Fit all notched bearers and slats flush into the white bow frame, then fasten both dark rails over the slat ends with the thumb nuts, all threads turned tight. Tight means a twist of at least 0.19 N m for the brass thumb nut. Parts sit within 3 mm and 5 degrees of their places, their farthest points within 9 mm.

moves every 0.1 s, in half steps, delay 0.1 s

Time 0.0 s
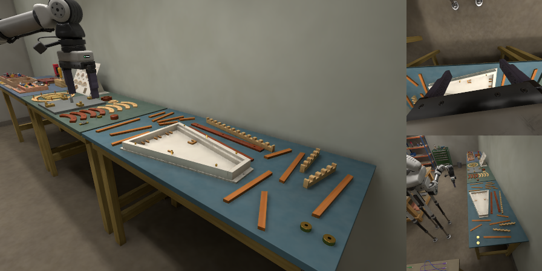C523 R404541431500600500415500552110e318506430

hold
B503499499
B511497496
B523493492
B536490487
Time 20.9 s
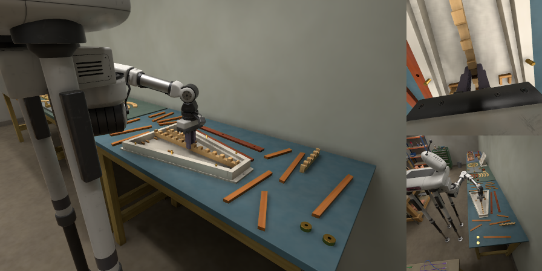C523 R484610476500600500434500425015e397528485

R500514500
hold
R500502500
hold
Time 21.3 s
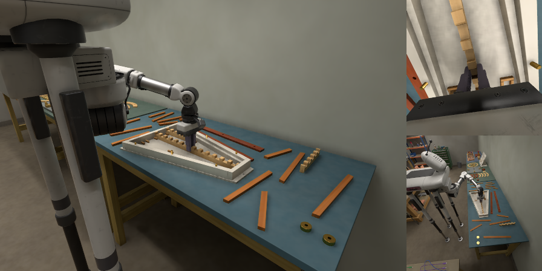C523 R484612476500600500434500425015e398529485

hold
R500500500500500500510
hold
hold
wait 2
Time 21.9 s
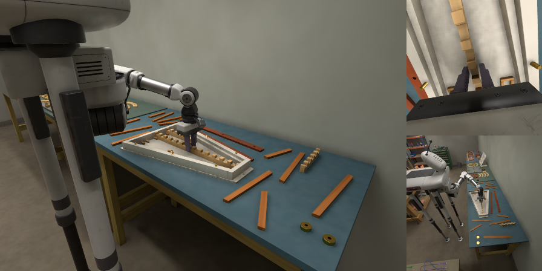C523 R484612476500600500434500425025e398529485

hold
R500474500
R503446499500498500506
R527426494502494501500
R555424489500486500500
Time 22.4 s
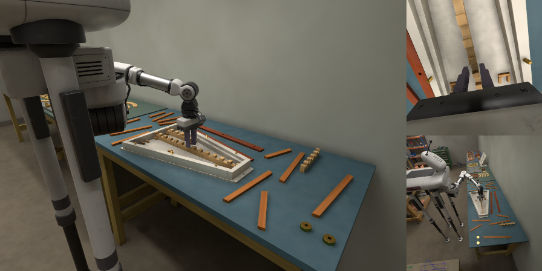C523 R486603475500600500435500424025e398525484

R591446480500474500500
R615472475500462500500
R627490472500454500500
R629496472501450498500
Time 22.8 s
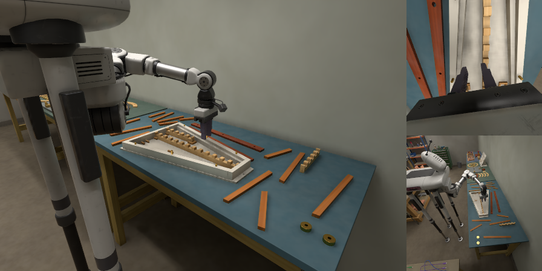C523 R508595471499600500456500410031e421520488

R627500474499448497500
R627500474499446497500
R627500474501444498500
R627500474501444498500
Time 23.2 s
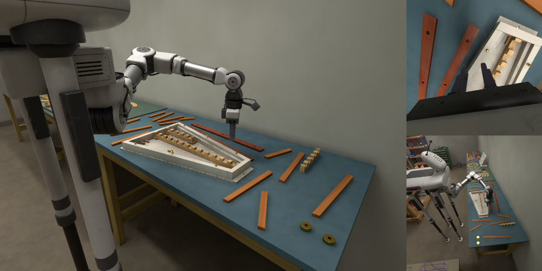C523 R533595466499600500492500400031e448520487

R627500474501444498500
R626500475501444498500
R626500475501444498500
R626500475501444498500
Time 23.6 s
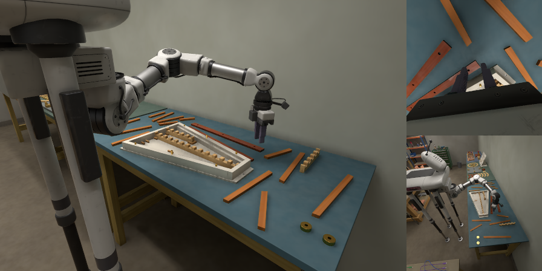C523 R559595460499600500532500405031e473522479

R627500474501446498500
R627502474500450500500
R623506476498454499500
R618510479501458498500
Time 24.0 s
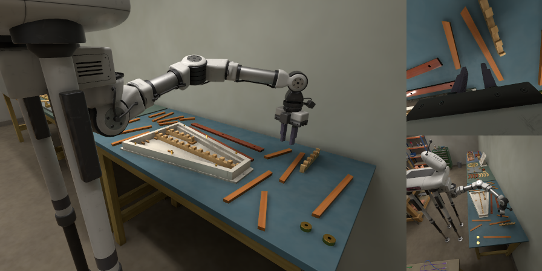C523 R585595455499600499563500422031e496528462

R598522483501468498500
R575536486501478498500
R541544496
R517542501503496499500
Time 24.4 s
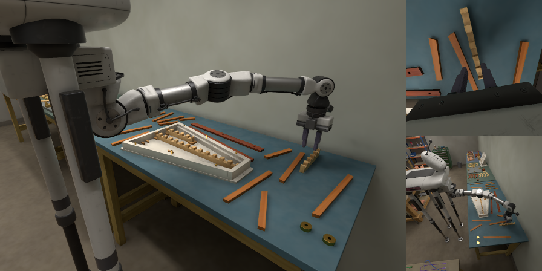C523 R601601451499600499575500434031e512539442

R504526506
hold
hold
hold
R499514502
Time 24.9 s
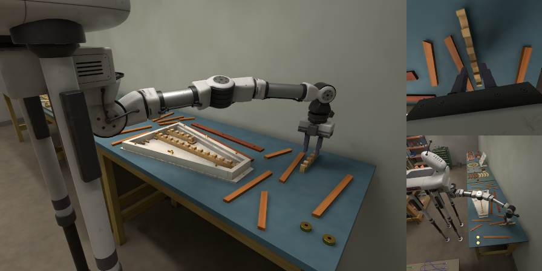C523 R602604452499600500576501435031e512541442

R499530502500502500500
R499542502
R500542500
R500534500
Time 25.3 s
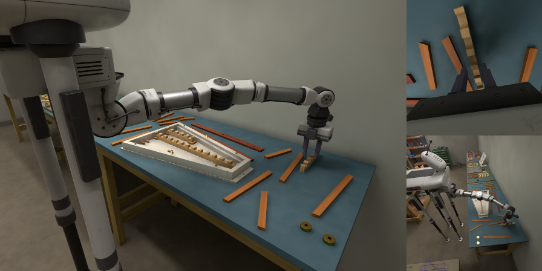C523 R601610452499600500575501434031e512544442

R500526500
R500514500
hold
hold
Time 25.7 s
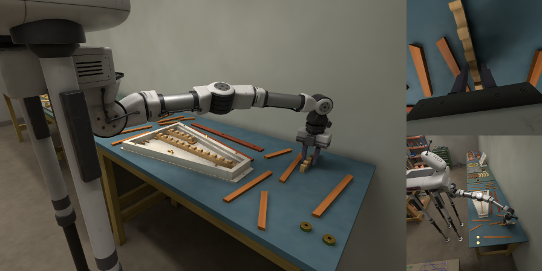C523 R601615452499600500575501434031e512546442

R500500500500500500469
hold
hold
hold
hold
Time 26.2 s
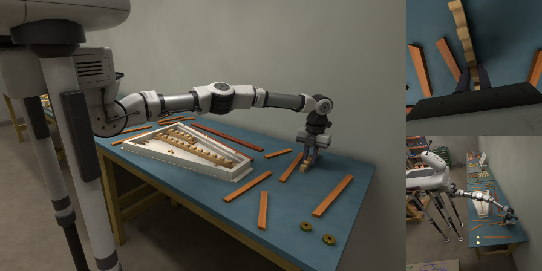C523 R601615452499600500575501434015e512546442

hold
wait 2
R500480500
R500458500
R497430501
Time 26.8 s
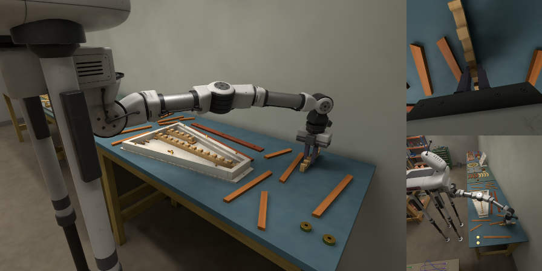C523 R601611452499600500575501434015e512544442

R491416501500498500500
R468420508500494500500
R440436514500488500500
R415454520500482500500
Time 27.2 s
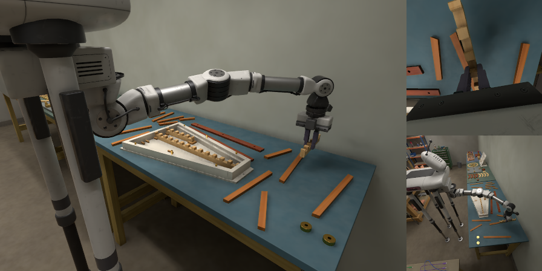C523 R595596453500600501578501437015e505532452

R395474523499474502500
R379492524499468502500
R371500528497464501500
R369502527497462501500
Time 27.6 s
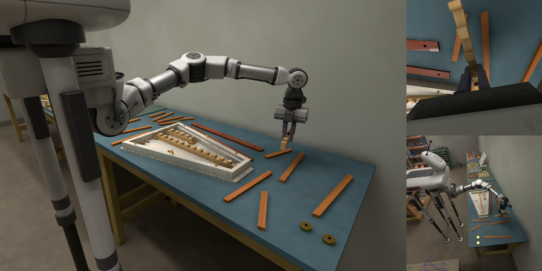C523 R572592458500600501589500455015e484521471

R371502528497462501500e383478565
R372502526499460502500e382502563
R373502528499458502500e381510556
R373502528499458502500e379494540
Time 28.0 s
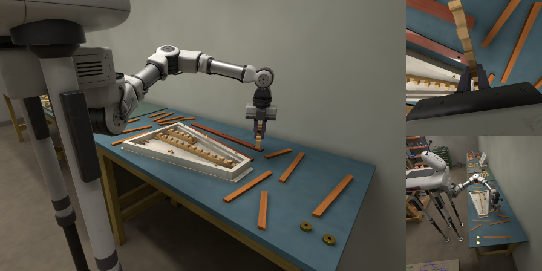C523 R546592463500600500598500481015e460519484

R373502528499458502500e375504534
R373502526499458502500e372510526
R373502528497456501500e371502512
R373500528500456500500e368488498
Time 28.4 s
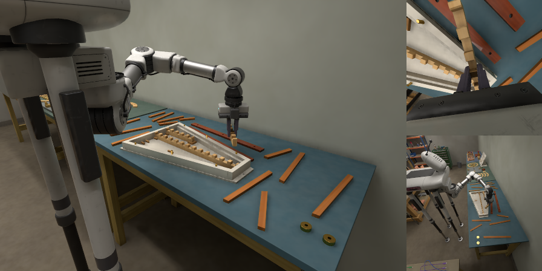C523 R520592469500600500599501511015e434519489

R372500526500458500500e365510495
R373502526499458502500e363524489
R373502528497458501500
R373500528499460502500
